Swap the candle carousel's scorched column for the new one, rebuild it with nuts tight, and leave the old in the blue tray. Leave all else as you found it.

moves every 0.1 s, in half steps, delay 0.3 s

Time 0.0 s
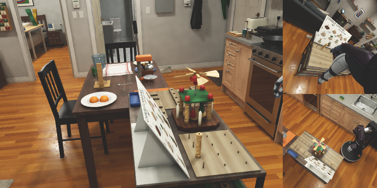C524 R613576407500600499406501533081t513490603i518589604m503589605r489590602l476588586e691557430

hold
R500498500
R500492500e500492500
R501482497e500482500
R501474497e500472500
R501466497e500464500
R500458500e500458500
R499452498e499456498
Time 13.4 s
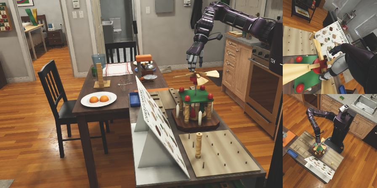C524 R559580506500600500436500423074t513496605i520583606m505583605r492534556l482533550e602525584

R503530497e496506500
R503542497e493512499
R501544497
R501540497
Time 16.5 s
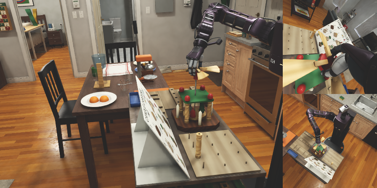C524 R559584506500600500435500424052t513507605i520572605m505571605r492534551l482533546e601526584

R499502615
R500504612
R499508610502498499500
R497514614
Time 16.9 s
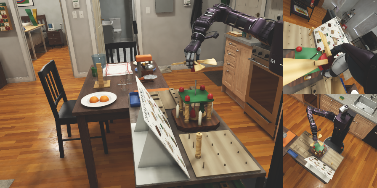C524 R559581522500600499435500424052t513507604i520572605m505571605r492534549l482533544e612530595

R494522613t501523497r499501499l500501499
R492530609
R491540605
R489548601
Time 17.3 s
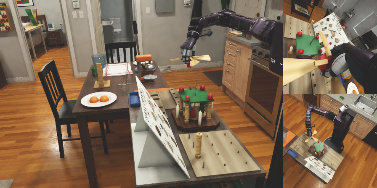C524 R558583546500600499435500424052t513507604i520572605m505571605r492534548l482534544e625539605

R487554600
R488556598
R489556600
R489556600
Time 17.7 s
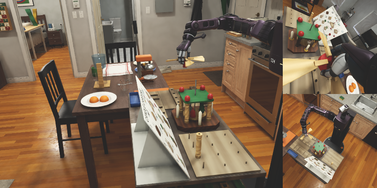C524 R556591568500600499435500424052t513507604i520572605m505571605r491535547l482535543e632546608

R488564591
R488576576
R491592553
R496604528
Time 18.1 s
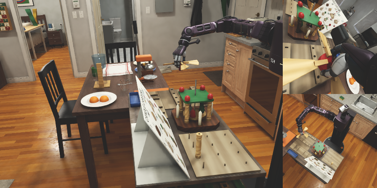C524 R554601586500600499435500424052t513507605i520572605m505571605r491535547l482535543e632549608

R500608506
R501604497
R503584497e479554485
R501556497e487546488
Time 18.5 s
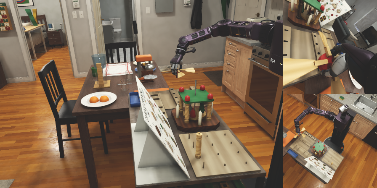C524 R552620601500600500435500424052t513507605i520572605m505571605r491535547l482535543e625553605

R504536498500500500500e492532490
R501524497e490522491
R503516497e496516495
R501506497
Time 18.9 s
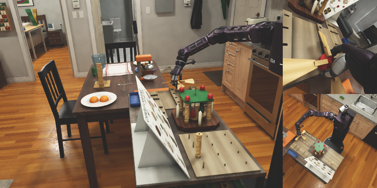C524 R552637602500600500435500424052t513507605i520572605m505571605r491535547l482535543e620563602

hold
hold
R501500497t500518498i498491499m500491498r500501500
Rt500506500i499497500m500497500r500501500
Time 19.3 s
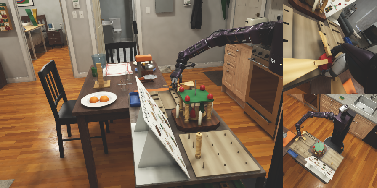C524 R552642602500600500435500424052t513507605i520572605m505571605r491535547l482535543e619566601

Rt500499500i500501500m500501500r500499500
Rt500497500i501503500m500503500r500499500
Rt500495500i500505500m500505500
Rt500487499i500512500m500513500r500499503l500499503
Rt500490500i499509500m500510500
Rt500494500i500505500m500506500r500499506l501498505
R501494497l500500503
